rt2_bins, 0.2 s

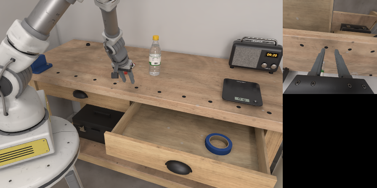R 449 218 226, 34 34 -87, -71 71 0, 32. Camera 133 -621 699, 35 78 -52, 91 -41 0

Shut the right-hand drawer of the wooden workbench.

0 127 100 127 125 131 128 154
